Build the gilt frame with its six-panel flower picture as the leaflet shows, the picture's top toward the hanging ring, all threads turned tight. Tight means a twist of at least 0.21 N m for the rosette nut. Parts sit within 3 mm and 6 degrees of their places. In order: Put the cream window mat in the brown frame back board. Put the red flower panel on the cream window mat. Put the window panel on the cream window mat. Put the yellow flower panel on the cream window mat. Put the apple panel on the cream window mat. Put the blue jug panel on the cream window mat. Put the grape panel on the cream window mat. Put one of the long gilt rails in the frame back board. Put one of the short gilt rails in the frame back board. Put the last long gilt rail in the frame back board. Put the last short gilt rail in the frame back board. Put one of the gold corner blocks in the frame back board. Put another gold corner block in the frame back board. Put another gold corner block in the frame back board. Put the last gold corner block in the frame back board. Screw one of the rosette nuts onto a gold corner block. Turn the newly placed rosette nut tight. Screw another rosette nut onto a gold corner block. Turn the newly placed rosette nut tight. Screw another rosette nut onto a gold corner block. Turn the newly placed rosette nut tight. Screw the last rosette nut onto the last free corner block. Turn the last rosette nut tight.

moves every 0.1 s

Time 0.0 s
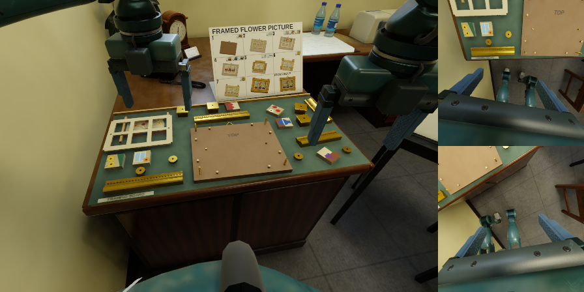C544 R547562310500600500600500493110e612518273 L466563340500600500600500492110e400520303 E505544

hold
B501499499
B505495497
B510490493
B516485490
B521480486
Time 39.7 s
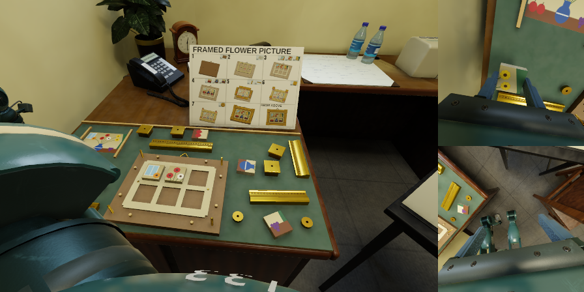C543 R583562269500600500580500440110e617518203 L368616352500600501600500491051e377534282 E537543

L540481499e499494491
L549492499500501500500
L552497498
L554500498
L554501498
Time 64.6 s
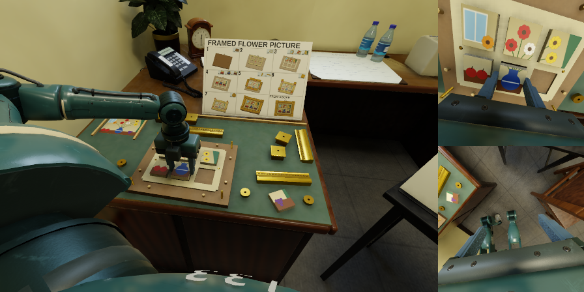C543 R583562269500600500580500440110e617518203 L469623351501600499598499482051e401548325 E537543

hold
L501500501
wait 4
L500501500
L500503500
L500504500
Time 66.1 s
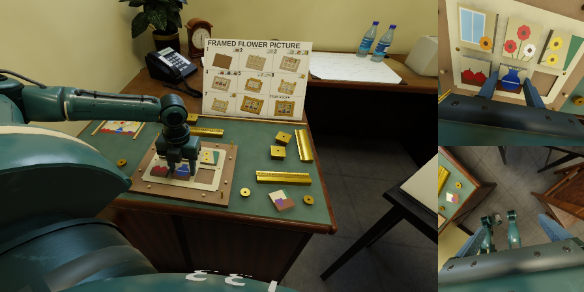C543 R583562269500600500580500440110e617518203 L469625352501600500598499482051e401549325 E537543

L499502500500500500507
hold
L500500500
hold
hold
L500489500
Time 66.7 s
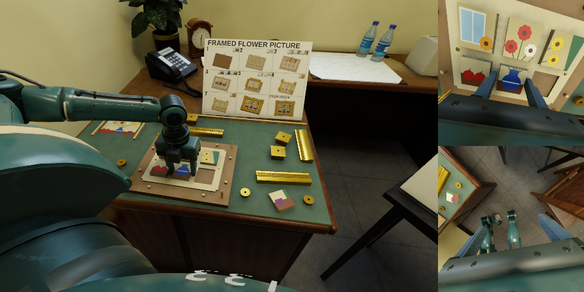C543 R583562269500600500580500440110e617518203 L469626351501600499598499482058e401549325 E537543

L503478499500501500512
L513472496500508500500
L526475492500515500500
L541484488500519500500e527505521
L550494485500521501500
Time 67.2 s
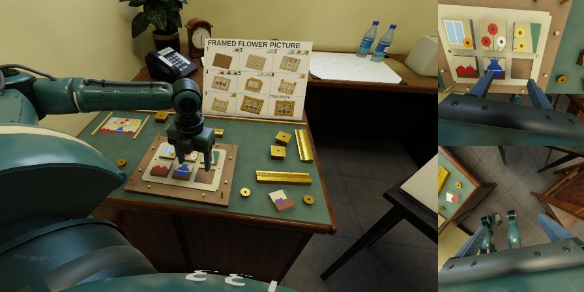C543 R583562269500600500580500440110e618518203 L482614348501600500592499461070e406549329 E537543

L553499484500522501500
L553501483500521500500
L554501483500521499500
L554501483500522500500
L554500483500522500500e553506514
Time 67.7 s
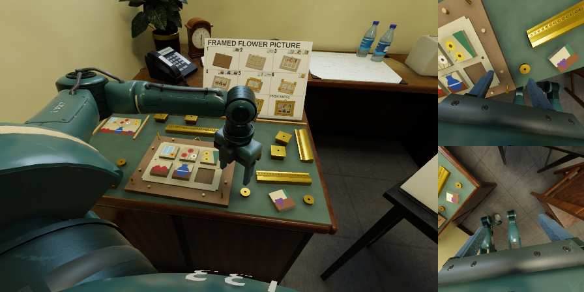C543 R583562269500600500580500440110e617518203 L509614339500600500570500428070e431555341 E537543

L553500483500521500500
L553500484500521500500
L552501484500521500500
L546503486500519500500
L537507488500516499500
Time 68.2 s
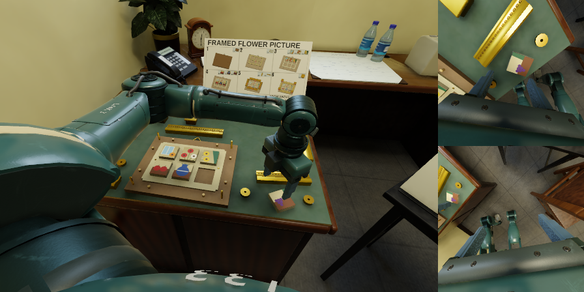C543 R583562269500600500580500440110e617518203 L535615331499600500540500408070e458558343 E537543

L522512493500511499500
L509515497500506499500
L502511500
L501504500
hold
hold
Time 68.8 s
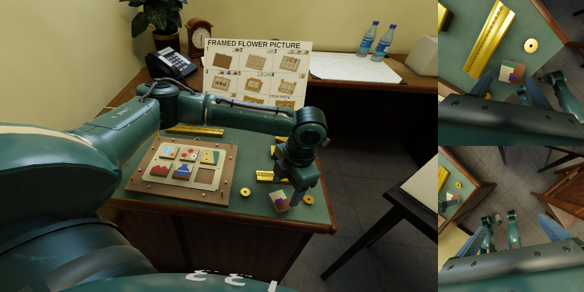C543 R583562269500600500580500440110e617518203 L539620329500600500532500405070e464560342 E537543

L499507499
L499514498
L499517498e499504499
L500515499500500499500
L500513500
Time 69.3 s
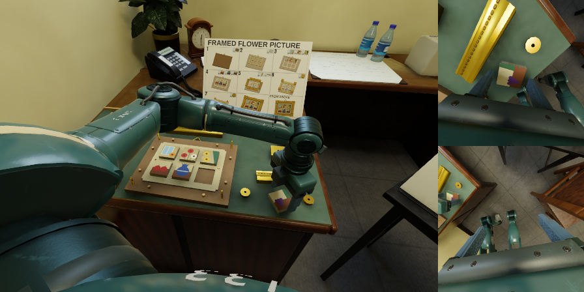C543 R583562269500600500580500440110e617518203 L539626329501600500533500405070e464562341 E537543

L499512500
L500507500
hold
hold
L500500500500500500460
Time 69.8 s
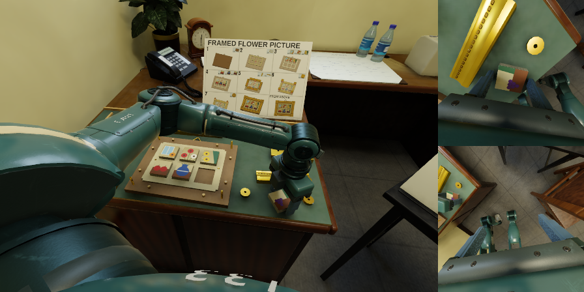C543 R583562269500600500580500440110e617518203 L539629329501600500533499405070e464564341 E537543

L500500500500500500460
L500500500500500500460
L500500500500500500460
L500500500500500500490
L500500500500500500490
L500500500500500500490
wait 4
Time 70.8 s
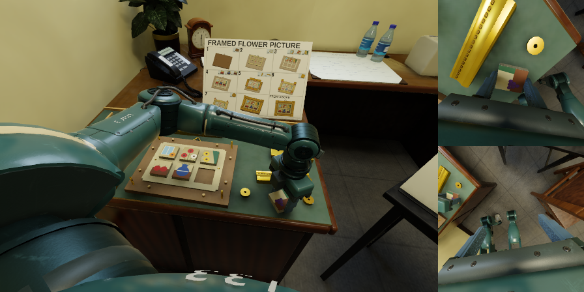C543 R583562269500600500580500440110e617518203 L539629328501600500533499405055e464564341 E537543

L500488500
L499476500500501500500
L494464503500504500500
L485462506500508500500
L469471512500511500500
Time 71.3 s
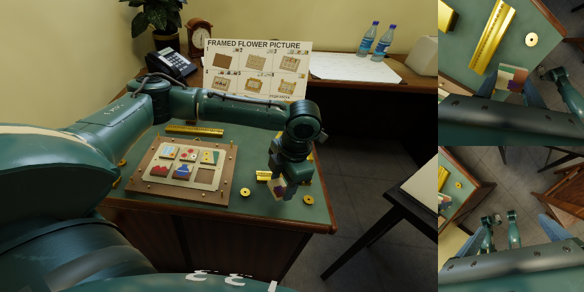C543 R583562269500600500580500440110e617518203 L535614330502600500525500403055e461558343 E537543

L455486516500513501500
L448496518500513501500e447491500
L447499519500513500500e446490496
L446500519500513500500e447489492
L446500520500513501500
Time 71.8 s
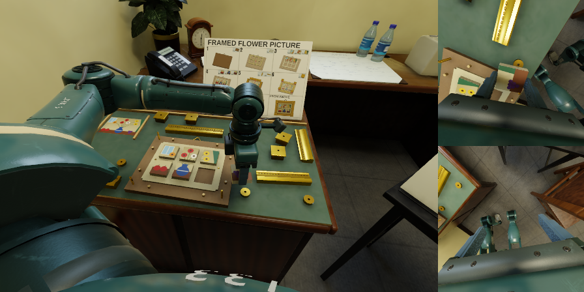C543 R583562269500600500580500440110e617518203 L508612340502600500502500400055e434552342 E537543

L447500520500512501500
L448503519499512501500
L457512515500512500500
L469521511500510500500
L484523506500506501500
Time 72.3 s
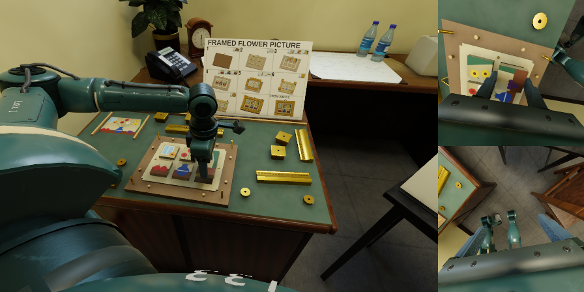C543 R583562269500600500580500440110e617518203 L487618348502600499482500402055e413550334 E537543

L494520502
L499511500
L500504500
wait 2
L500500500
L499501499
L499502499
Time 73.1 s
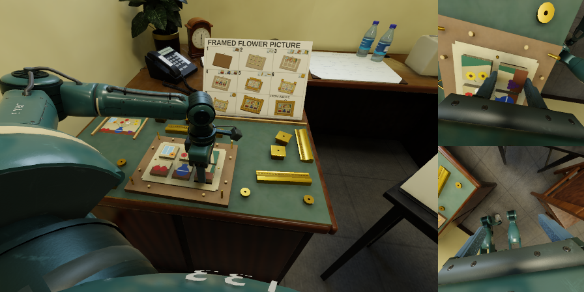C543 R583562269500600500580500440110e617518203 L486622348501600500481500402055e413551333 E537543

hold
L500501500
hold
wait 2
L500501500
L500502500
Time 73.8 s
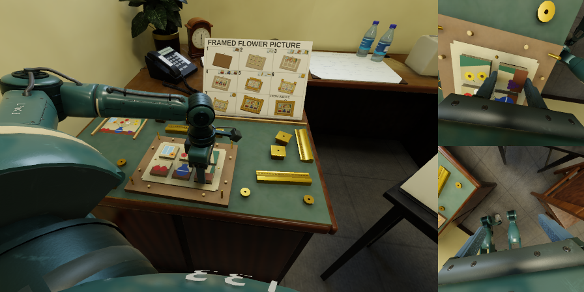C543 R583562269500600500580500440110e617518203 L486623348501600500481500402055e413551333 E537543

L500503500500499500500
L500504500
L500504500
L500505500
hold
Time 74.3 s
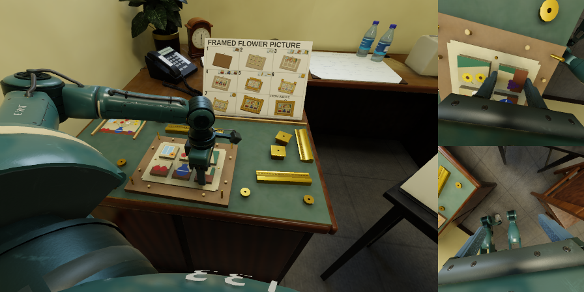C543 R583562269500600500580500440110e617518203 L486625348501600500482500402055e413552333 E537543

hold
hold
L500502500500500500510
L500502500500500500507
hold
hold
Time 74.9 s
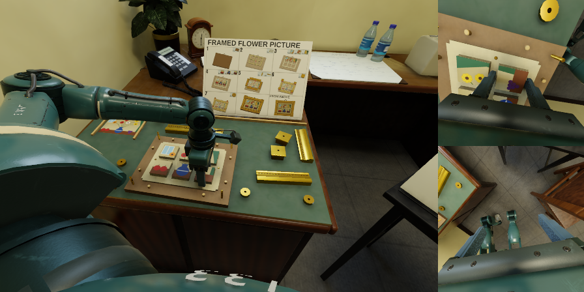C543 R583562269500600500580500440110e617518203 L486625348501600499482500402062e413552333 E537543

hold
hold
L500489500
L498479500500500500492
L488473500
L475475500
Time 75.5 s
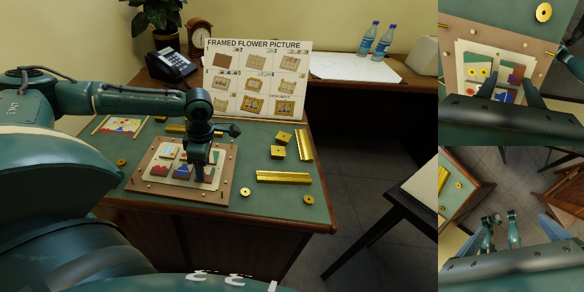C543 R583562269500600500580500440110e617518203 L484618348501600500482500402054e410550332 E537543

L461483500
L452493500
L447500499500499501500
L446501499
L446500499
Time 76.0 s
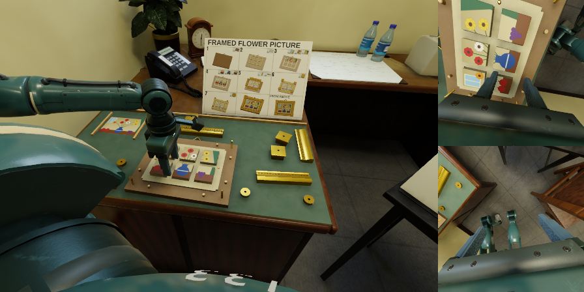C543 R583562269500600500580500440110e617518203 L460614348501600500483500401054e393542317 E537543

L446500499
L446500499
L446499499500499501500e480488462
L447499499
L447500499
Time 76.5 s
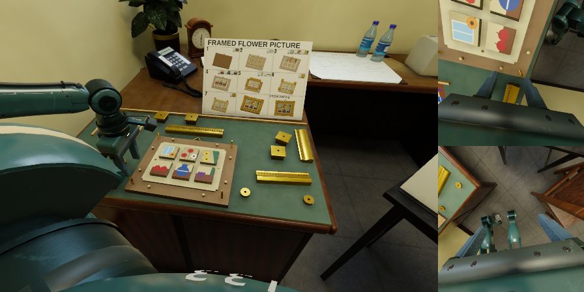C543 R583562269500600500580500440110e617518203 L432614348501600500484500401054e381535297 E537543

L447500499
L448500499499499500500
L455503499
L464507500e497500488
L479512500500500501500
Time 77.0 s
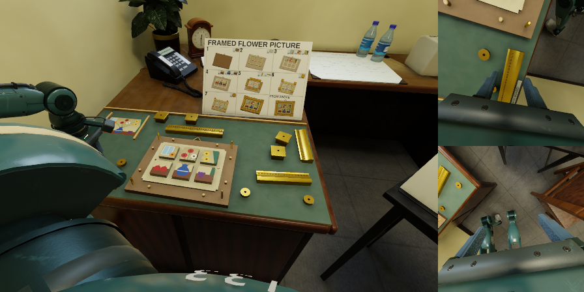C543 R583562269500600500580500440110e617518203 L408616348501600500485500401054e378531285 E537543

L491513500
L498510500
hold
hold
hold
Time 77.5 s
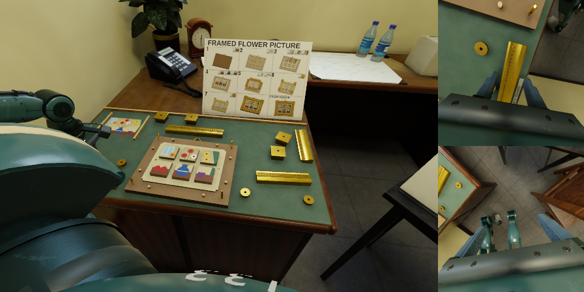C543 R583563269500600500580500440110e617518203 L405620348500600500485500401054e378532286 E537543

L491503501
L481508502501499499500
L479515502
L485518502
L493519502
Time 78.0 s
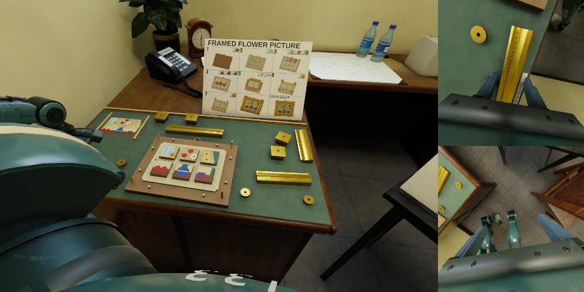C543 R583562269500600500580500440110e618518203 L398625349501600501486501401054e378532286 E537543

L497516501
L500510500
hold
hold
hold
L500500500500500500460
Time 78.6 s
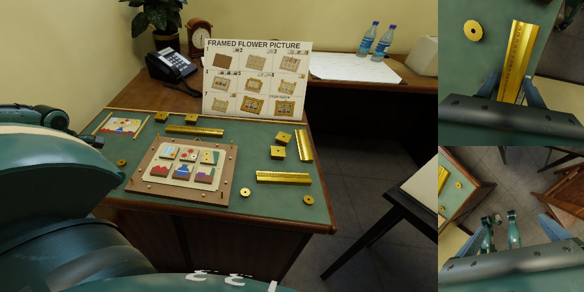C543 R583563269500600500580500440110e617518203 L398630349501600501486501401054e378533288 E537543

L500500500500500500460
L500500500500500500460
L500500500500500500460
L500500500500500500490
L500500500500500500490
L500500500500500500490
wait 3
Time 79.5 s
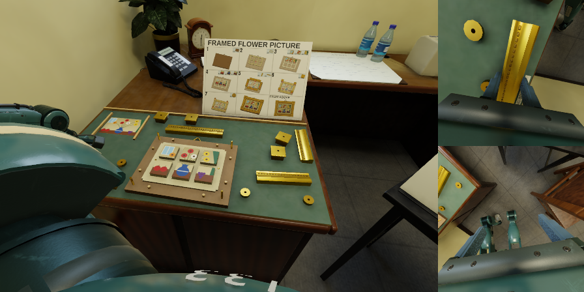C543 R583563269500600500580500440110e617518203 L398630349501600501486501401039e378533288 E537543

L500489500
L500477500
L504466499e497496485
L512463497e497498485
L526470495500501500500e499498493
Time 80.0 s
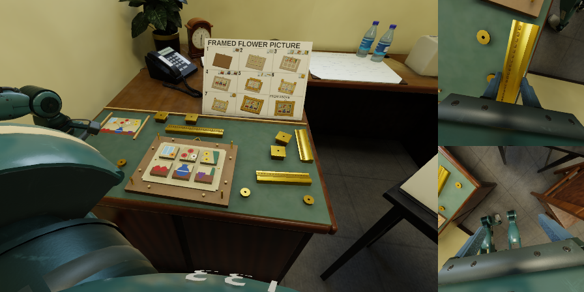C543 R583562269500600500580500440110e617518203 L401616348501600501486501401039e377532282 E537543

L539482493
L549493492499501500500
L552498492
L553500491
L553500490500501499500
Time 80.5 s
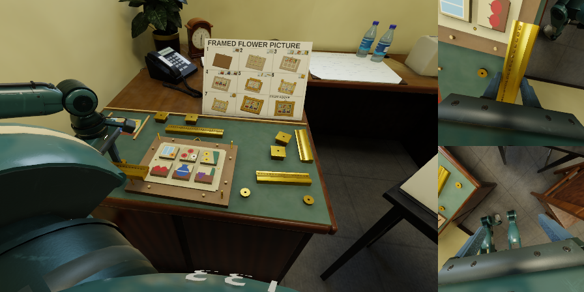C543 R583563269500600500580500440110e617518203 L426613344501600500484500401039e379532289 E537543

L553500490e508512527
L552500491500501500500
L552501491500501500500
L553501490
L553500490
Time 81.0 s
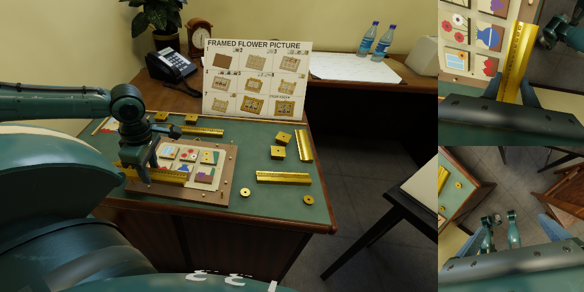C543 R583562269500600500580500440110e617518203 L454613338501600500483500402039e385538306 E537543

L550502491500501499500
L540511493
L528519495
L514521498
L505517500
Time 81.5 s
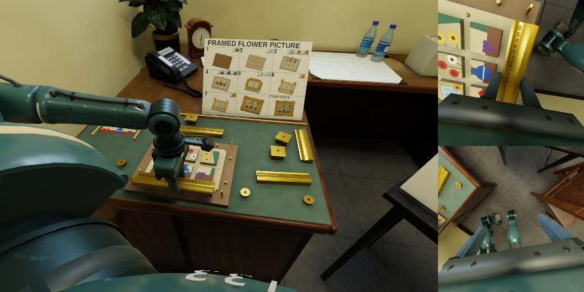C543 R583562269500600500580500440110e617518203 L469620335501600499482500402039e396545321 E537543

L500510500
hold
hold
hold
L501500500
L501501499500500501500
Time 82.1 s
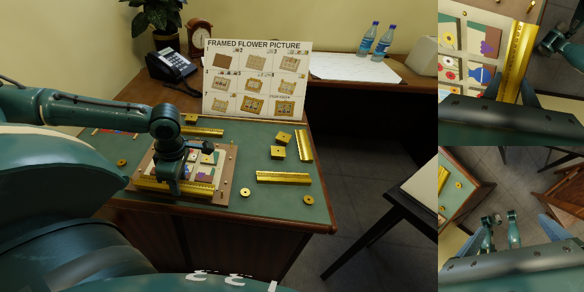C543 R583562269500600500580500440110e617518203 L469622335501600500482500402039e397546321 E537543

L501502499
L500502500
hold
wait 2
L500501500
hold
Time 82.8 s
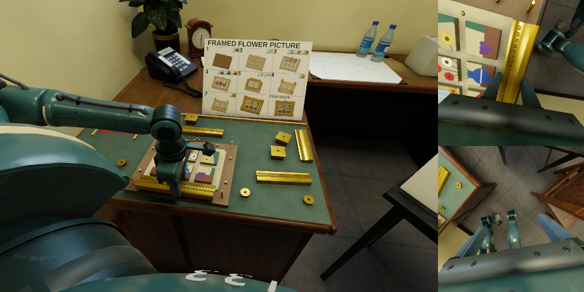C543 R583562269500600500580500440110e617518203 L469622335501600499482500402039e397546322 E537543

L500503500
L500504500
L500506499
L500508500
L500507500
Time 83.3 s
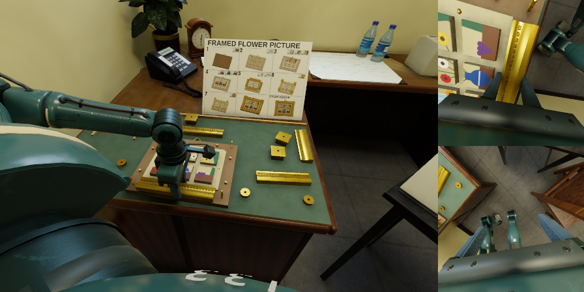C543 R583562269500600500580500440110e617518203 L469625335500600499482499402039e398547322 E537543

hold
hold
hold
L500502500500501500510
L500502500500501500507
hold
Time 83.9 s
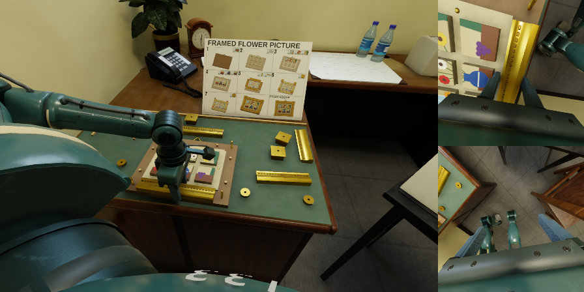C543 R583563269500600500580500440110e617518203 L469626335501600500481500402047e398547322 E537543

L500500499500500500500
hold
hold
hold
L500489500
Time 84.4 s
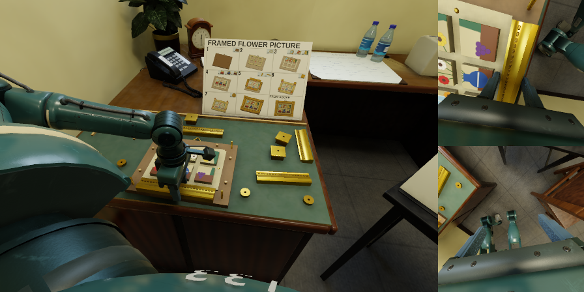C543 R583562269500600500580500440110e617518203 L469625335501600500481500402046e398547322 E537543

L502478501500500500508
L513472503500499500500
L526475506500498500500
L541484509500498500500
L550494511500498500500e543512532
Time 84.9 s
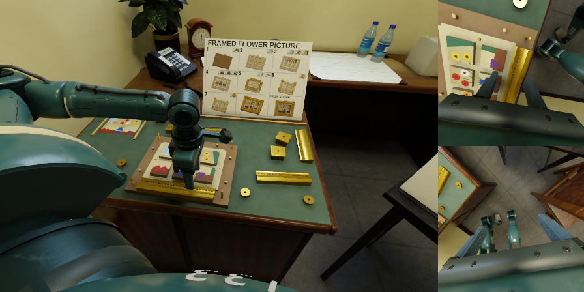C543 R583562269500600500580500440110e618518203 L482614338501600500484500401054e404548328 E537543

L554500511500497500500e552510532
L554500511
L554500510500498500500
L554500511500498500500
L554500511500497500500
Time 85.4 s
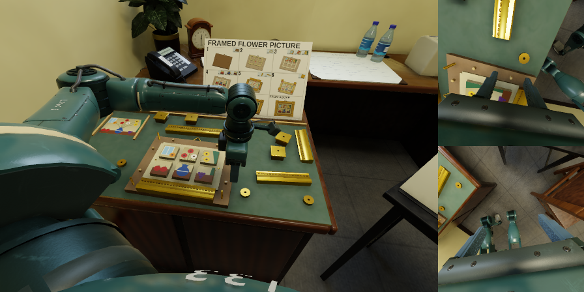C543 R583563269500600500580500440110e617518203 L510614343500600499488499401054e431554341 E537543

L554500511
L554500511501498499500
L553501511501498499500
L547504510501498499500
L538508508500498500500
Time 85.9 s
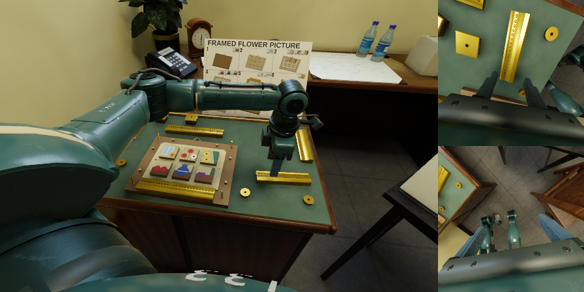C543 R583563269500600500580500440110e617518203 L536615348500600500492500400054e458557343 E537543

L522512505
L509514502
L501511501501500499500
hold
hold
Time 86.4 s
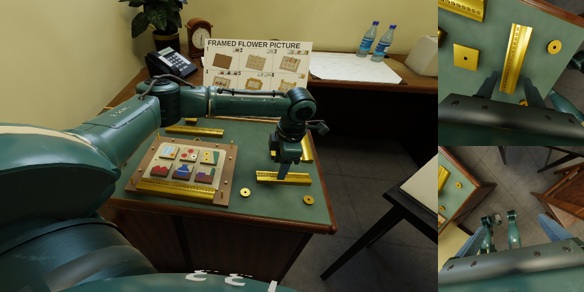C543 R583563269500600500580500440110e617518203 L540620349500600500492500400054e465559342 E537543

hold
L502510500500499499500e501500500
L504519500500499498500e502507498
L504522500e502510497
L502519500e502509497
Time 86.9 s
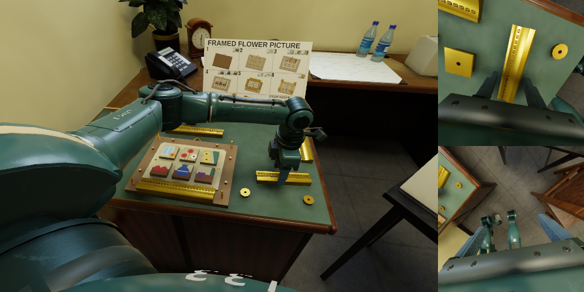C543 R583562269500600500580500440110e617518203 L541627349502600500493500400054e465561341 E537543

L500512500e502504499
hold
hold
hold
L500499500500500500460
